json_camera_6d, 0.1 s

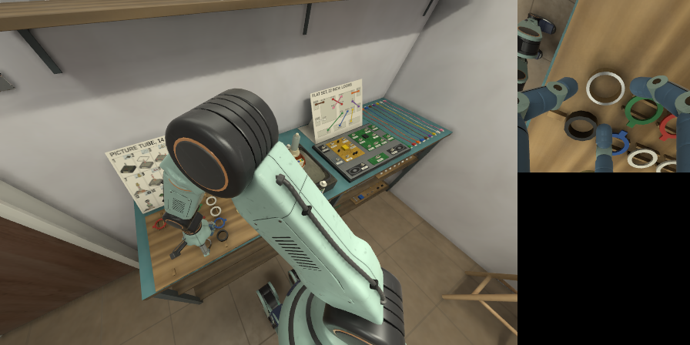R -211 268 668, 0 64 77, -47 -68 56, 58, tips 0 -37 147, 32 19 146, -32 19 146. Base. Camera 739, 0 -63 -77
{"arm": {"position": [-0.211, 0.268, 0.668], "rotation": [-0.880, 0.366, -0.302, -0.474, -0.680, 0.559], "gripper": 0.058, "thumb": [0.000, -0.037, 0.147], "index": [0.032, 0.019, 0.146], "middle": [-0.032, 0.019, 0.146]}, "base": [0.000, 0.000, 0.000]}

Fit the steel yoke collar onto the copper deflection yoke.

{"arm": {"position": [-0.213, 0.282, 0.685], "rotation": [-0.881, 0.365, -0.302, -0.474, -0.681, 0.558], "gripper": 0.058, "thumb": [0.000, -0.037, 0.147], "index": [0.032, 0.019, 0.146], "middle": [-0.032, 0.019, 0.146]}, "base": [0.000, 0.000, 0.000]}
